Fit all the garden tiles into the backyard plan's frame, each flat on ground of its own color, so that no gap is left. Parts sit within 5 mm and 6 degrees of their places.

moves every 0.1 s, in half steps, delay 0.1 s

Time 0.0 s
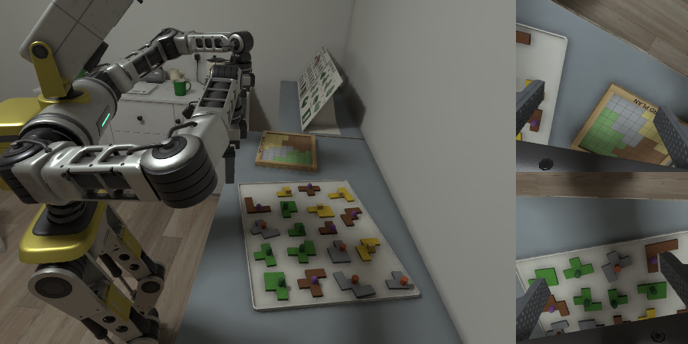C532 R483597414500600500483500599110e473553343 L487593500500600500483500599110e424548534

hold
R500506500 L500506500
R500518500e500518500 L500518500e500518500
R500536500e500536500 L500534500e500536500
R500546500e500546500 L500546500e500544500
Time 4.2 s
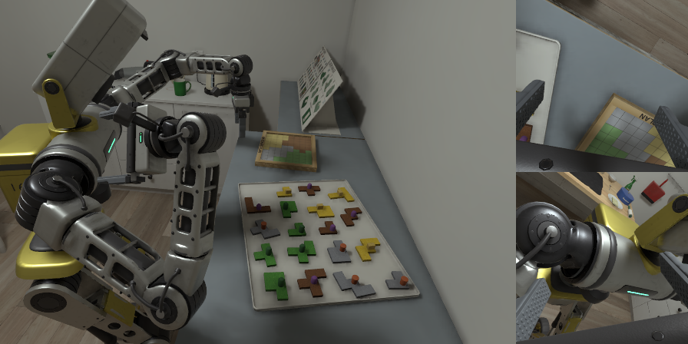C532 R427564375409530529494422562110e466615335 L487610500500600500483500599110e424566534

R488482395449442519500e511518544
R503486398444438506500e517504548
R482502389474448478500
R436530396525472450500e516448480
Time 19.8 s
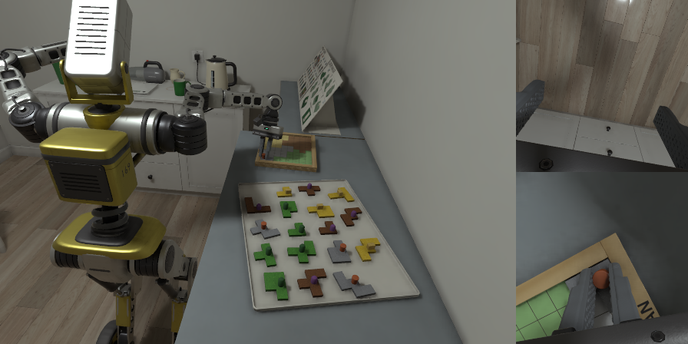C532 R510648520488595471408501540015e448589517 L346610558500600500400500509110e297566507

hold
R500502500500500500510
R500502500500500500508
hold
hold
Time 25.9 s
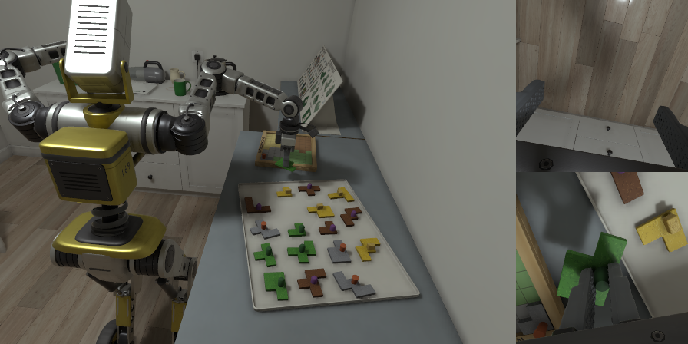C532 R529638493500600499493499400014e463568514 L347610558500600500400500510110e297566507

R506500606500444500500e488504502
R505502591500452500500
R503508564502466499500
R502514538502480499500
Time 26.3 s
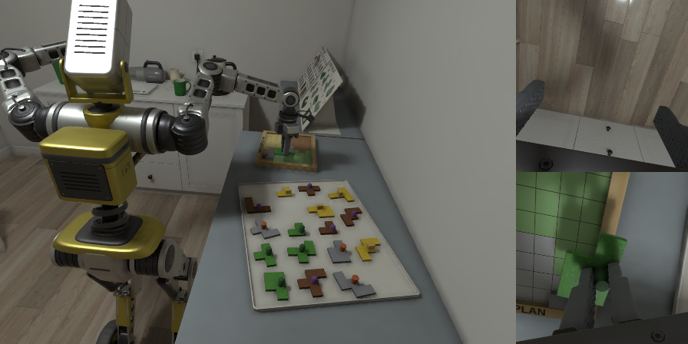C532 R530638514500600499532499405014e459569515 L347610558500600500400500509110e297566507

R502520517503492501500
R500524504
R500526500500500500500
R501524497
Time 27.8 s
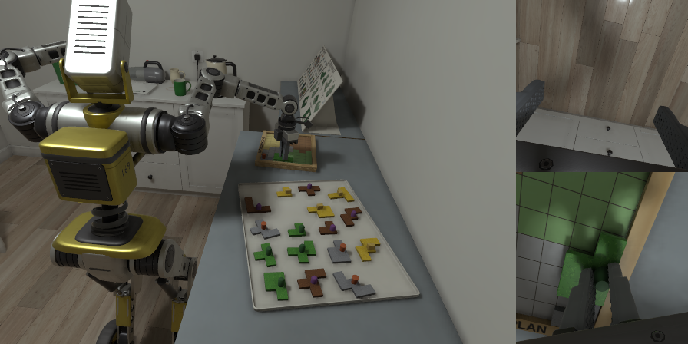C532 R530647518500600500538500408014e461574516 L347610558500600500400500509110e297566507

R499512498
R498512496
R499508498
hold
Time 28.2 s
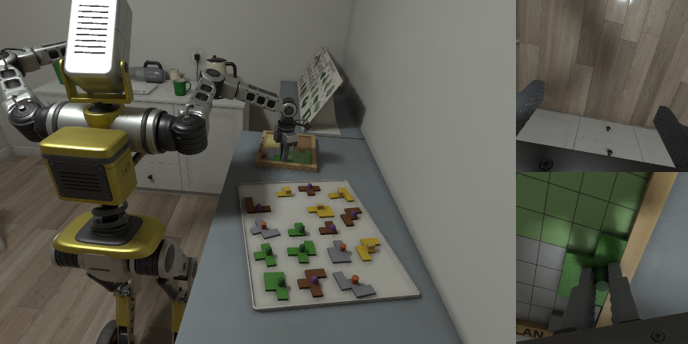C532 R530649518500600500538500407014e461575516 L347610558500600500400500509110e297566507

hold
R500502500500500500510
R500502500500500500508
hold
hold
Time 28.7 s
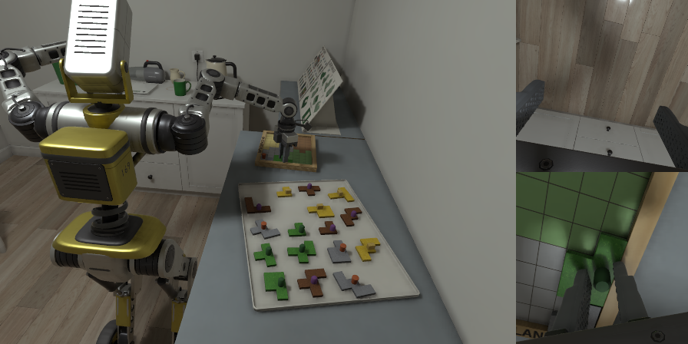C532 R530649518500600500538500407024e461575516 L347610558500600500400500509110e297566507

R500496500
R500486500
R499474498
R500464496
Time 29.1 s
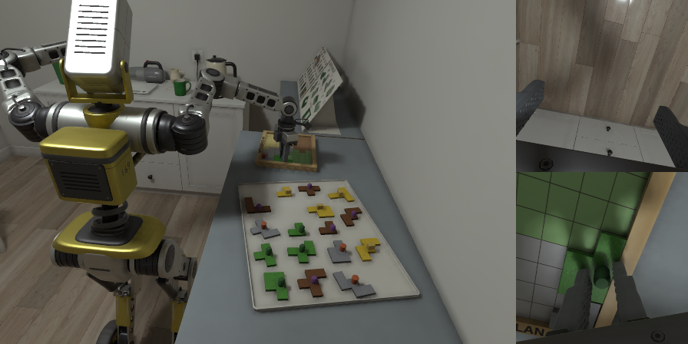C532 R530647518500600500538500408022e460574516 L347610558500600500400500509110e297566507

R501462481500498500500
R503470460500496500500
R505480434500496500512
R505492406500494500500
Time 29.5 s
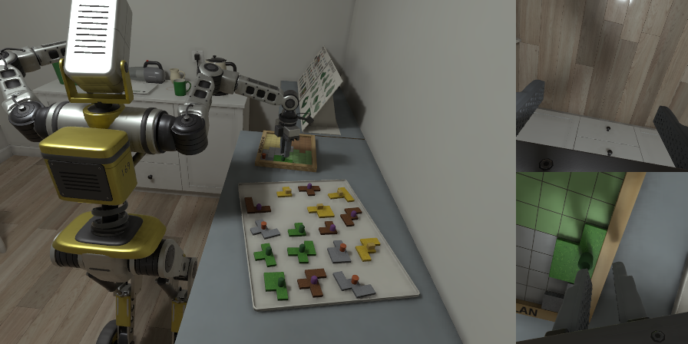C532 R530640511500600500540500408025e460570515 L346610558500600500400500509110e297566507

R508498390500492500500
R509500383500492500500
R508502382498492501500
R508500382498492501500e559476479
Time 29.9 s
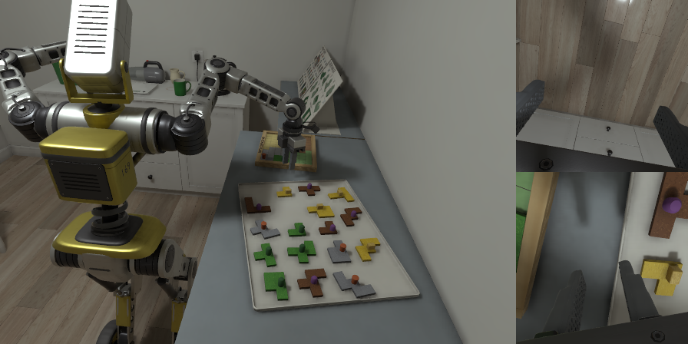C532 R532640490500600500544500410034e466566513 L347610558500600500400500509110e297566507

R508500382500490500500e568478474
R508500382500490500500e574484468
R508500382499492498500e577486462
R508500382497492499500
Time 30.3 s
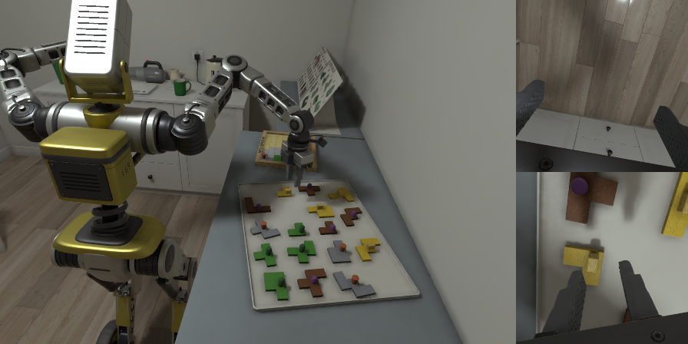C532 R534640461500600500551500414034e481561507 L347610558500600500400500509110e297566507

R508502382498490501500
R508504382500490500500
R507508389500492500500
R507512400500494500500
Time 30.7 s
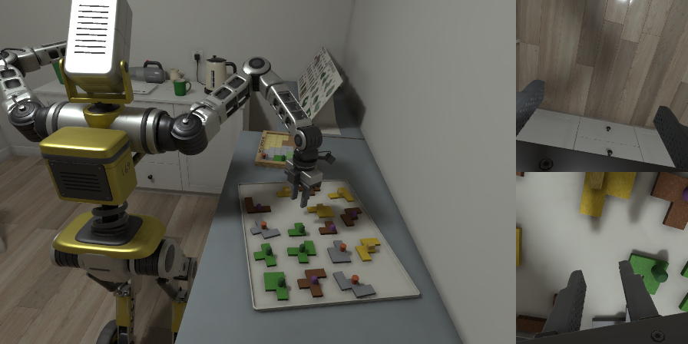C532 R535640435500600501556501417034e500559495 L347610558500600500400500510110e297566507

R505514422499494498500
R504514450
R503512476
R501508490498500501500
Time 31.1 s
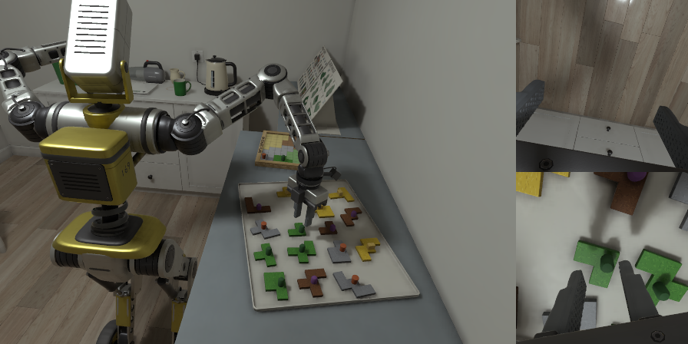C532 R536643420500600501559500419034e512561483 L347610558500600500400500509110e297566507

R499506498
hold
hold
hold
R500508500
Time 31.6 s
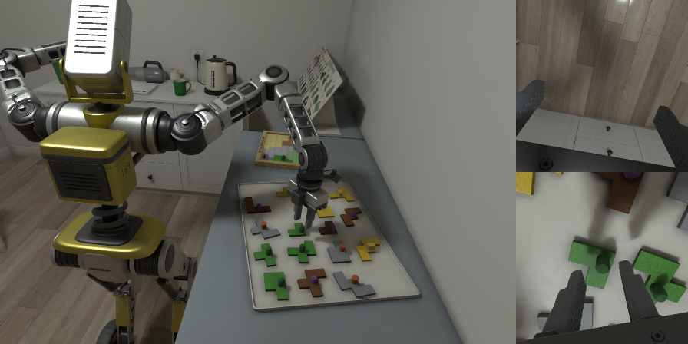C532 R536645419500600500559500419034e513562482 L346610558500600500400500509110e297566507

R500518500
R502526499
R502530499
R500526500
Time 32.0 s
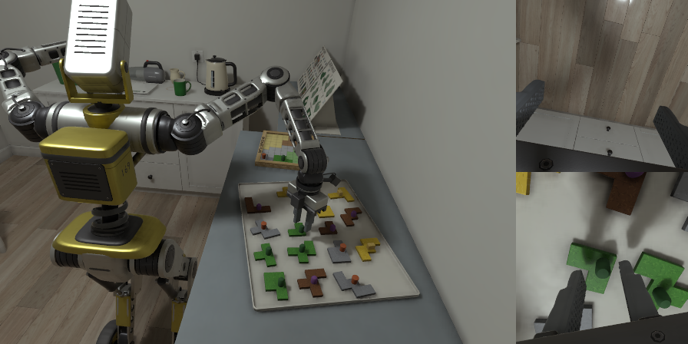C532 R536648419500600500559500419034e514563481 L347610558500600500400500509110e297566507

R500518500
hold
hold
R500500500500500500466
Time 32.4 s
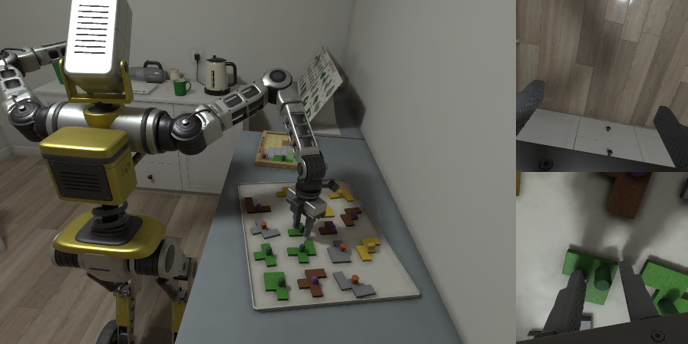C532 R536652419500600500559500419034e515564479 L347610558500600500400500509110e297566507

hold
hold
hold
hold
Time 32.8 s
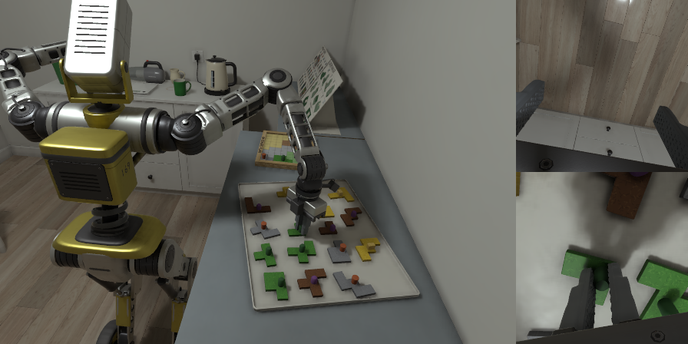C532 R536652419500600500559500419014e515564479 L347610558500600500400500509110e297566507

hold
R500486500
R500468500
R500452504
R500444512500504500500
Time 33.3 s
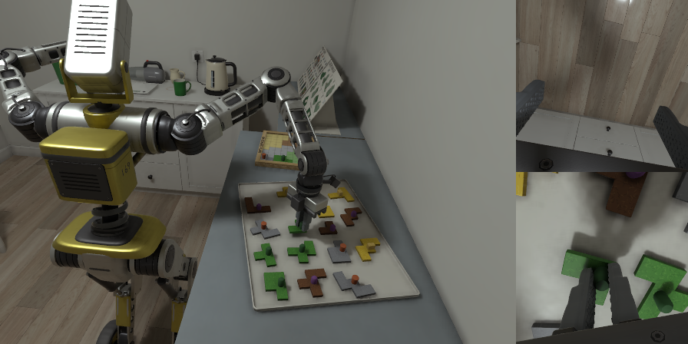C532 R537647419500600500559500419014e514563480 L347610558500600500400500509110e297566507

R499450532500516500500
R500462555500528500500
R501480584500542500500
R501494609500554500500
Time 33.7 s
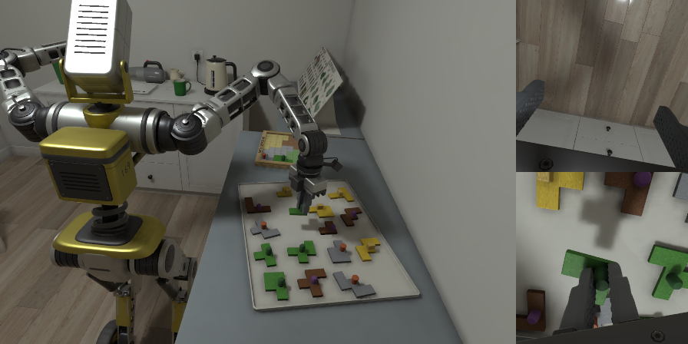C532 R537638428500600500545500411014e507560488 L347610558500600500400500509110e297566507

R500500621500562500500
R502500624502564499500
R503500626503564501500
R501500627503564501500
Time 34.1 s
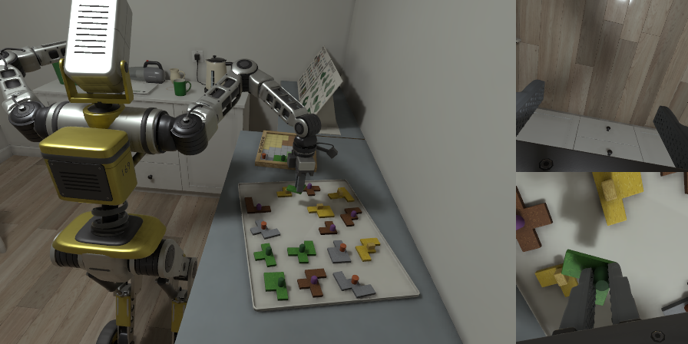C532 R537637455500600500501500400014e490563504 L347610558500600500400500509110e297566507

R501500625500564500500
R501500625500566500500
R502500624502566499500
R502500624502564499500
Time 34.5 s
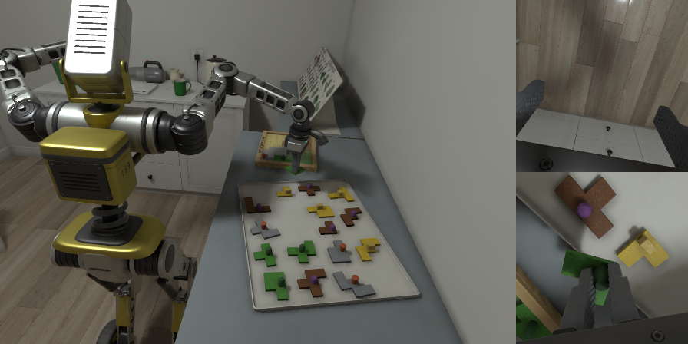C532 R537637483500600499455499411014e474569512 L346610558500600500400500509110e297566507

R501500625503564501500
R502500624503564501500
R503500613502558499500
R502502595500550500500
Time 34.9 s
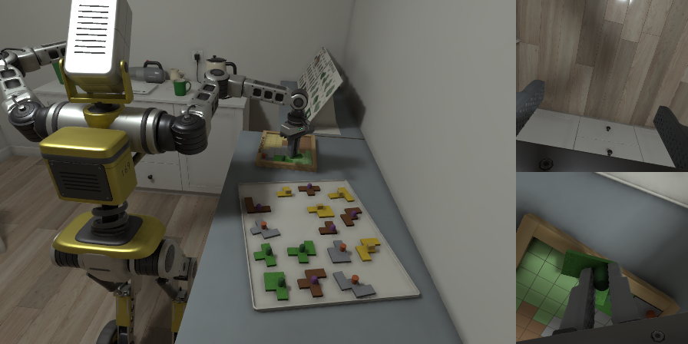C532 R537637510500600500419500441014e466575515 L347610558500600500400500510110e297566507

R502506565500536500500
R501514538502524499500
R501522518
R501524506
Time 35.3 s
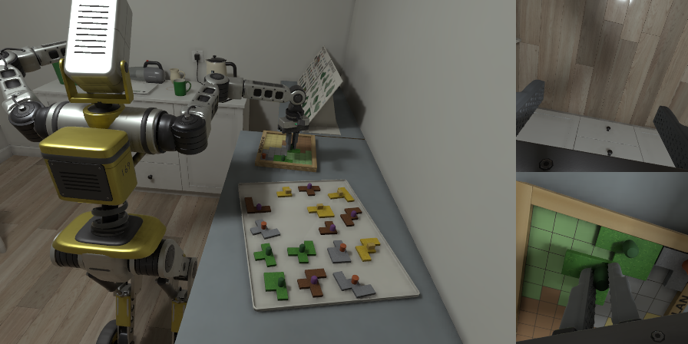C532 R537640523500600500408500462014e465578516 L347610558500600500400500509110e297566507

R502526499
R502526499
R502520499
R499512498
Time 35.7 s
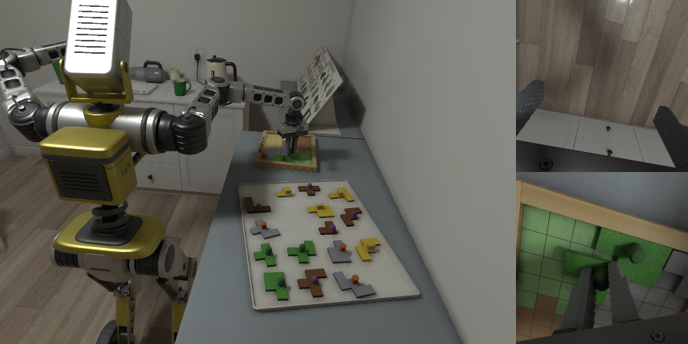C532 R537645524500600500407500462014e466581516 L347610558500600500400500509110e297566507

R499506498
R500502500
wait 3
R503500501
R503504501
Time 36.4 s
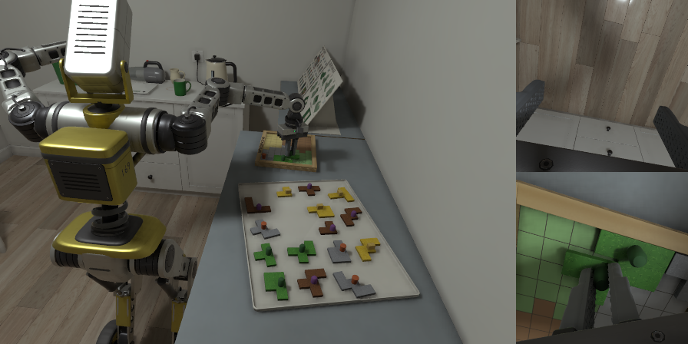C532 R537647523500600500407500462014e466582516 L347610558500600500400500509110e297566507

R500508500
R497512499
R497512499
R500508500
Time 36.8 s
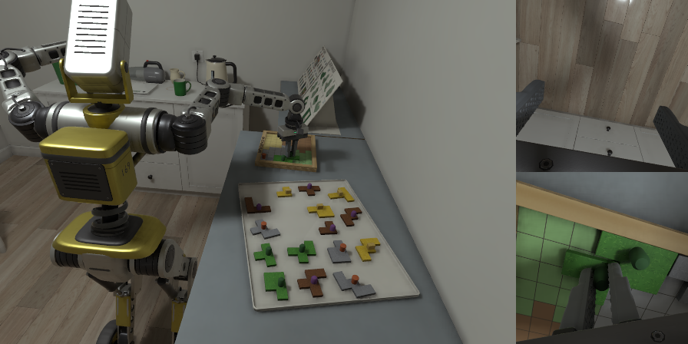C532 R537648523500600500407501462014e466583516 L347610558500600500400500509110e297566507

hold
hold
hold
R500500500500500500510
R500500500500500500508
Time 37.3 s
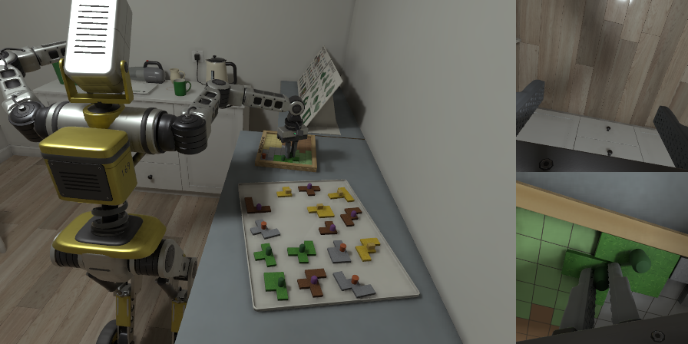C532 R537649523500600500407501462014e466583516 L347610558500600500400500509110e297566507

hold
hold
R500496500
R500486500
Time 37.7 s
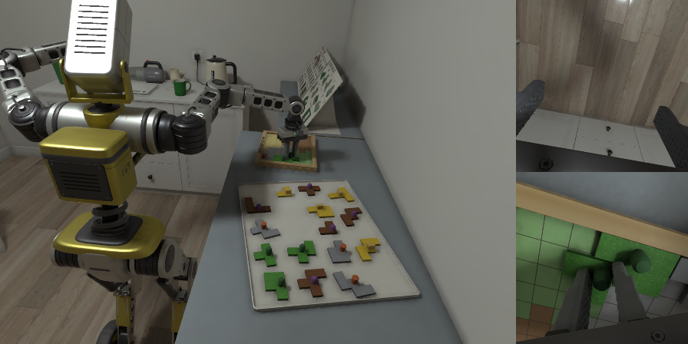C532 R537649523500600500407501462022e466583516 L347610558500600500400500509110e297566507

R499474498
R500464496500498500500
R504462482500494500500
R507470459500486500500
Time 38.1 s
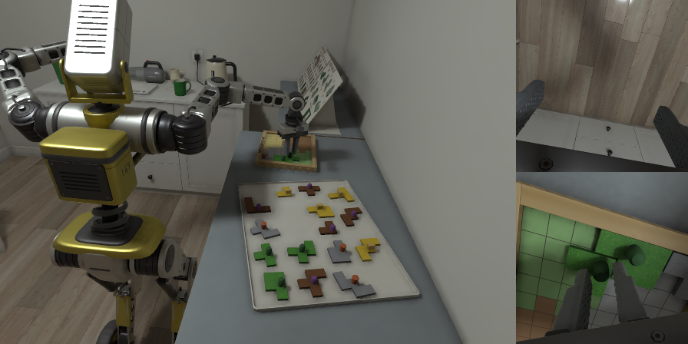C532 R537644523501600500408501462022e466581516 L346610558500600500400500509110e297566507

R513482433500474500512
R516492409498464501500
R519498394498460501500
R521500385500458500500
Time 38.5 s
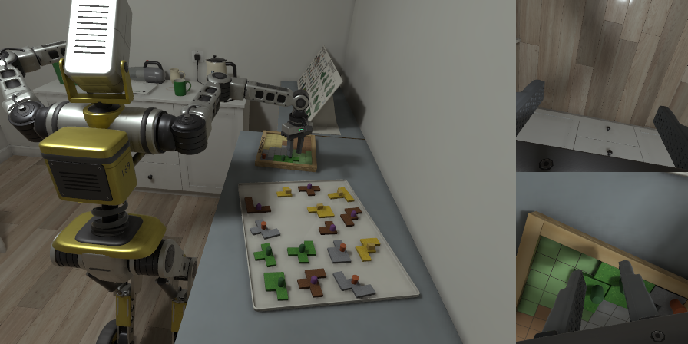C532 R540639509500600500416500445034e468577515 L347610558500600500400500509110e297566507

R520502384500456500500
R520500384500454500500
R520500384500454500500e562478472
R520500384498454501500
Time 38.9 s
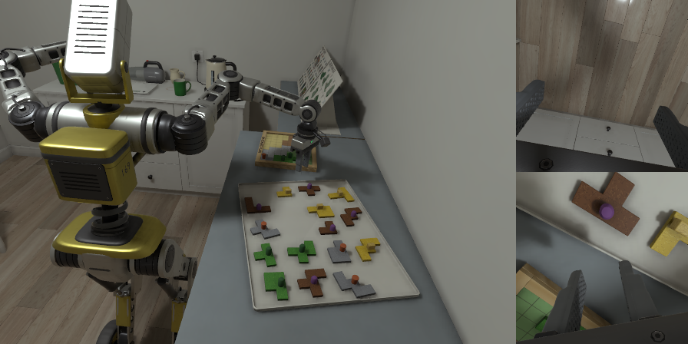C532 R544640487500600501435500424034e479574512 L347610558500600500400500509110e297566507

R520500384497454499500
R523500385499454498500
R520500384500456500500
R520500384500456500500
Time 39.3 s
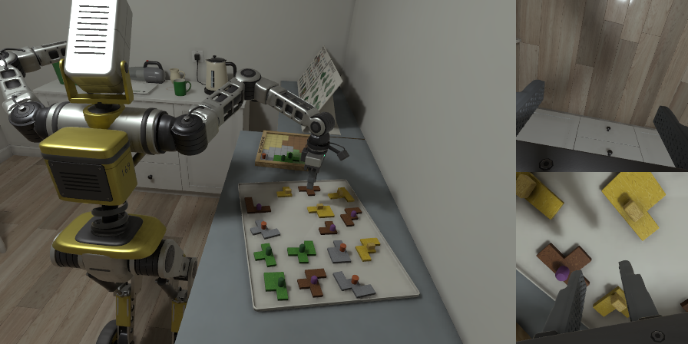C532 R548640461500600500464500407034e495570503 L347610558500600500400500509110e297566507

R520500384499454498500
R521500385499454498500
R521500385498456501500
R522500383498456501500
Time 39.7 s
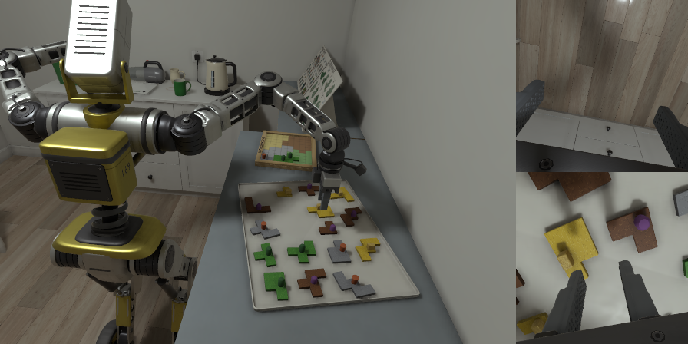C532 R554640432500600501502501400034e511569488 L346610558500600500400500509110e297566507

R522500383499454498500
R520500384499454498500
R521500385499456498500
R521504385500456500500
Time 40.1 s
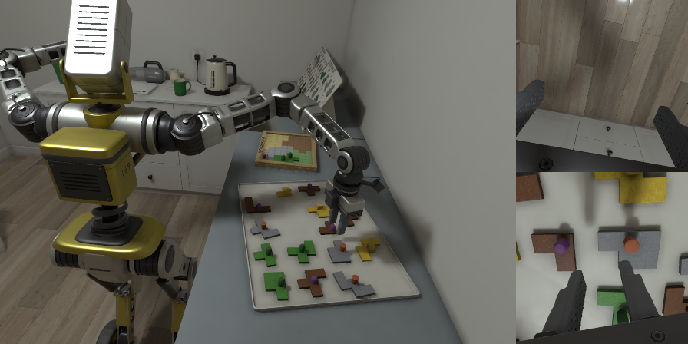C532 R559640407500600500535500406034e523571468 L347610558500600500400500509110e297566507

R520510391500458500500
R517514402499462498500
R513514424499470498500
R510514451499482498500
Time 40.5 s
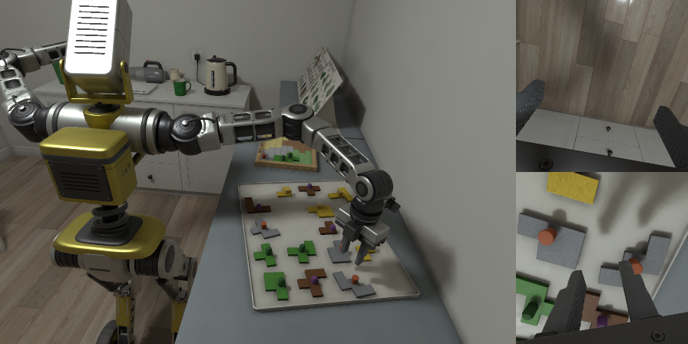C532 R563641383499600500562500422034e529579446 L347610558500600500400500509110e297566507

R506512474499490498500
R503510489
hold
R501502502
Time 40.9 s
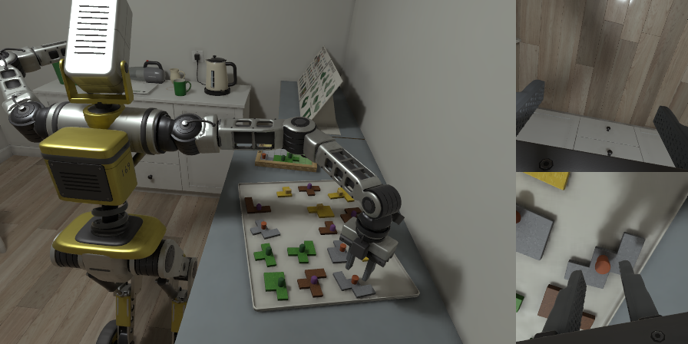C532 R564644375500600500570500428034e529584438 L346610558500600500400500509110e297566507

hold
hold
hold
R500508500
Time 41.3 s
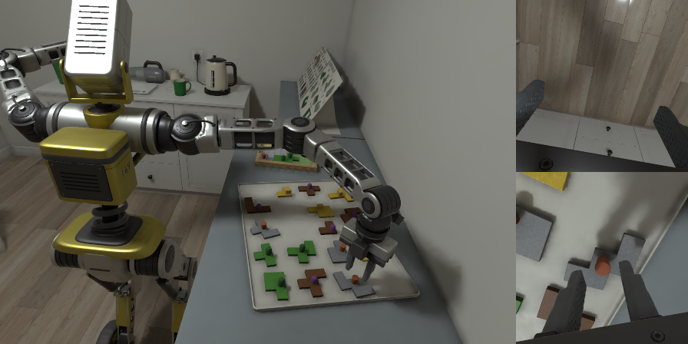C532 R564644376500600500570500428034e529584439 L347610558500600500400500509110e297566507

R500518500
R500526500
R500528500
R500524500
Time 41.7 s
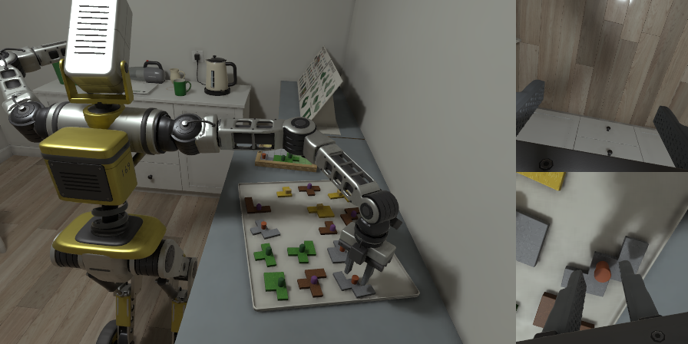C532 R564649376500600500570500428034e529584438 L347610558500600500400500509110e297566507

R500518500
hold
hold
R500500500
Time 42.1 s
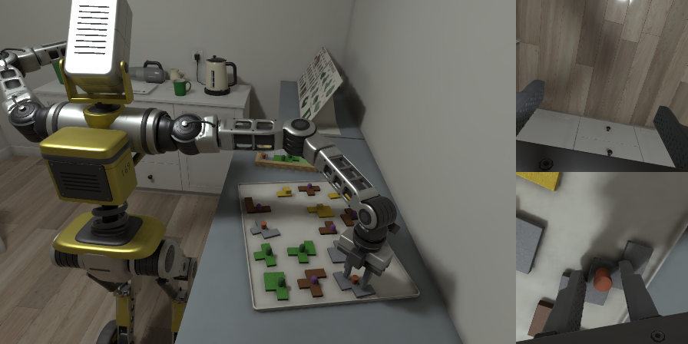C532 R564652376500600500570500428034e529584438 L347610558500600500400500509110e297566507

R500502500500500500466
hold
R500500500
hold
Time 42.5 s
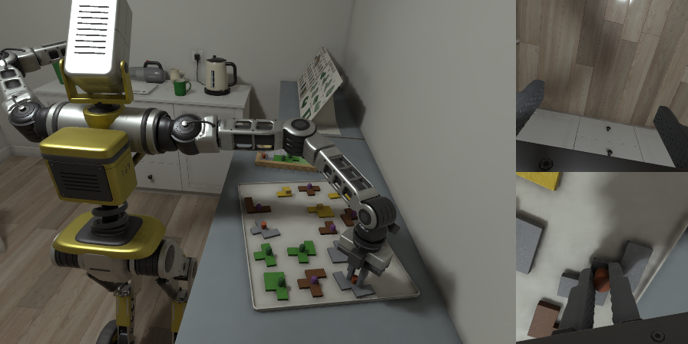C532 R564652376500600500570500428015e529584438 L347610558500600500400500509110e297566507

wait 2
R500486500
R500468500
R499450503500502500500
R497444511500504500500
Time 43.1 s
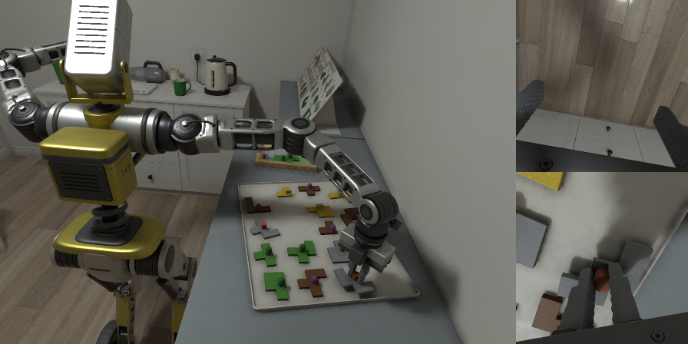C532 R564647376500600500569500428015e529584438 L347610558500600500400500509110e297566507

R491450530500510500500
R485462552500518500500
R478478581501528502500
R474494601501534502500e480458600
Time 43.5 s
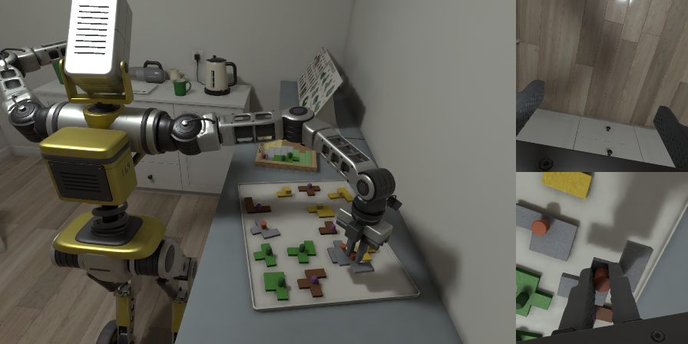C532 R562638382501600500564499423015e529579446 L347610558500600500400500509110e297566507

R470500615500538500500e471466609
R467500619501540502500
R467500619501540502500
R469500618501540502500
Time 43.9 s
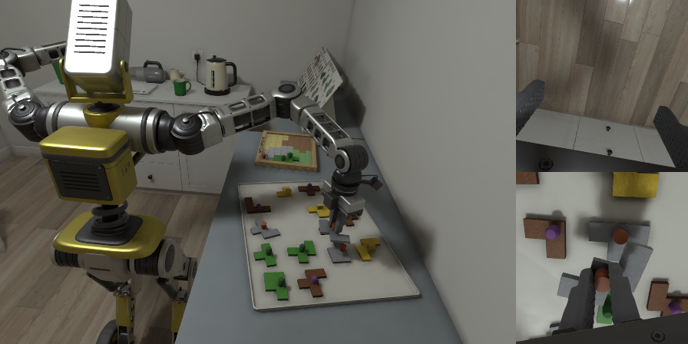C532 R555637409500600500536500407015e523571469 L347610558500600500400500509110e297565507

R469500618501542502500
R469500618500542500500
R469500618500540500500
R468500620501540502500
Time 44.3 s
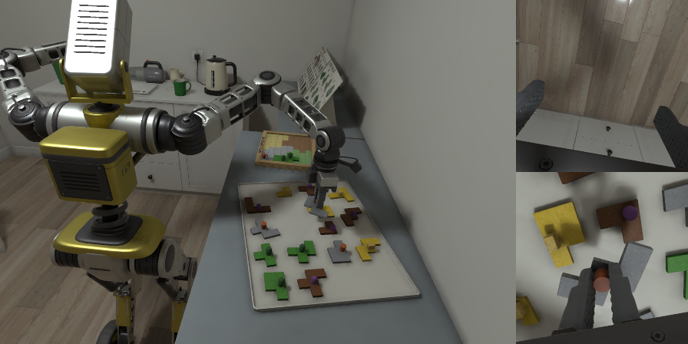C532 R548637435501600499505499400015e508568491 L347610558500600500400500509110e297565507

R470500619501540502500
R469500618500542500500
R469500618502542499500
R467500619502540499500
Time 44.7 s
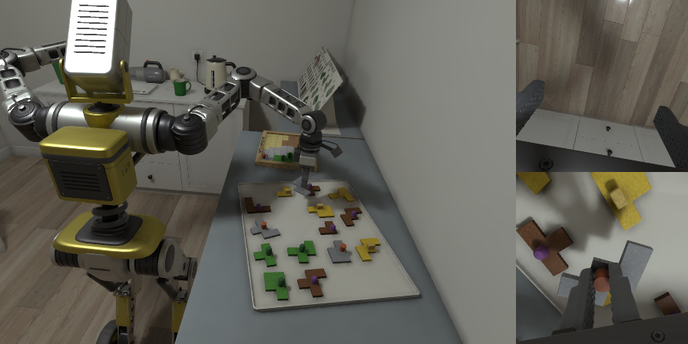C532 R541637462500600499475499403015e489570506 L347610558500600500400500509110e297565507

R469498618500540500500
R470500619501542502500
R469500618503542501500
R469500618502542499500
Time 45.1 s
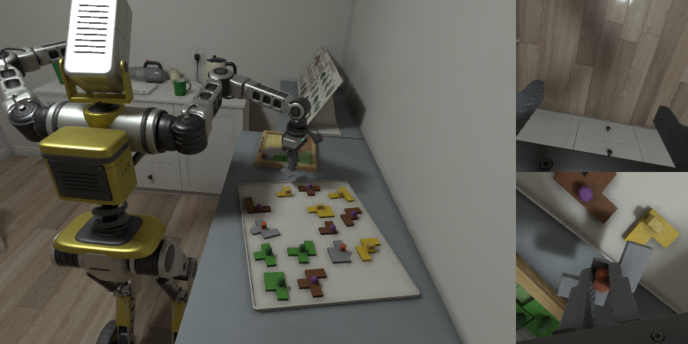C532 R534637488500600499447499416015e469573514 L347610558500600500400500509110e297565507

R469500618500542500500
R470500619501542502500
R470500619503542501500
R468500616502540499500
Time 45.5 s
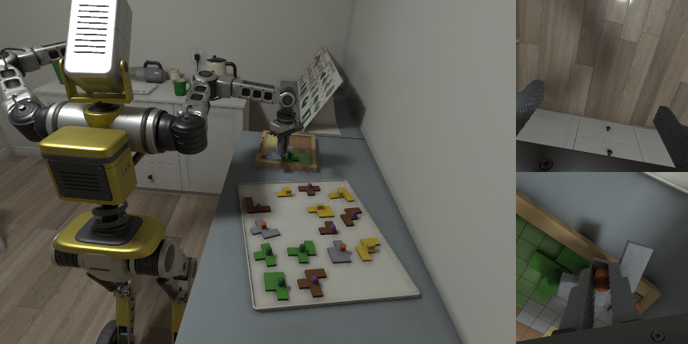C532 R528637511500600499426499433015e456577516 L347610558500600500400500509110e297565507

R471500605500538500500
R477500590500532500500
R485508563502524499500
R491514537503514501500
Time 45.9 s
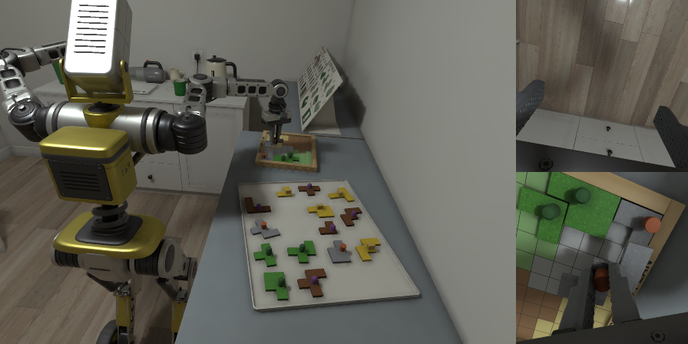C532 R521638534500600499410499456015e451579517 L346610558500600500400500509110e297566507

R495520516501506502500
R500524504500502500500
R502526499
R499526498
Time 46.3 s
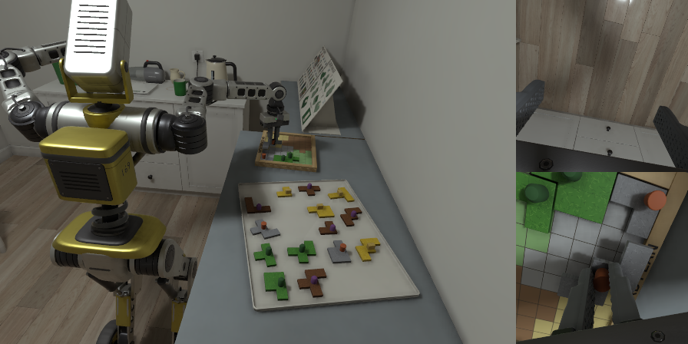C532 R520642539500600499408499462015e451582517 L347610558500600500400500509110e297566507

R500520500
R500514500
hold
hold
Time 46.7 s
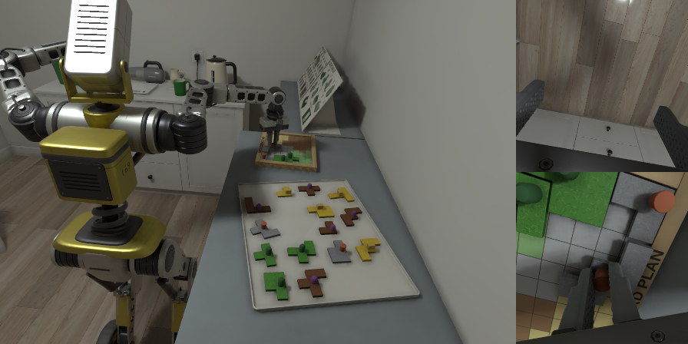C532 R520646539500600500408500462015e451584517 L347610558500600500400500509110e297566507

hold
R502502499
R502504499
R500506500
R500508500
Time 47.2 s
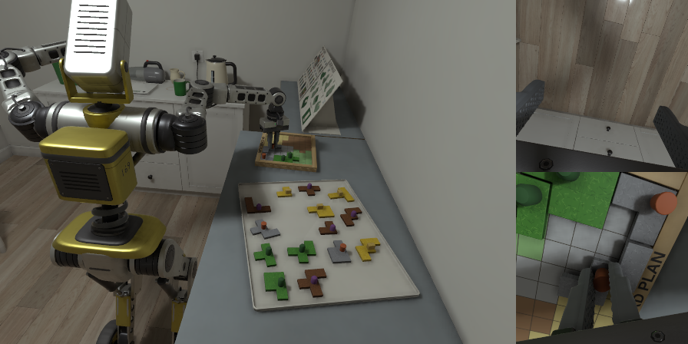C532 R520647539500600500408500462015e452585517 L347610558500600500400500509110e297566507

R499512498
R498512496
R499508498
hold
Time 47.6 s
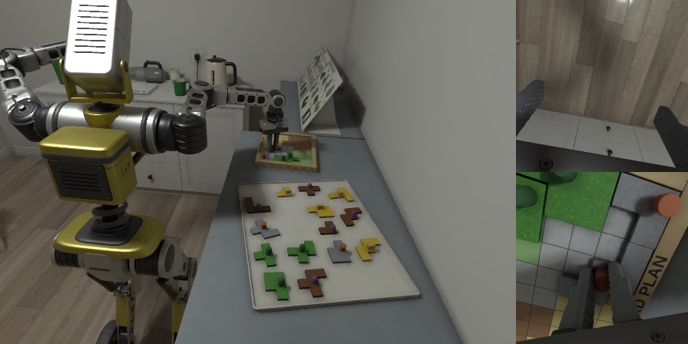C532 R520649538500600500408500462015e451586517 L347610558500600500400500509110e297566507

hold
R500500500
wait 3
R500500500500500500510
R500500500500500500508
hold
hold
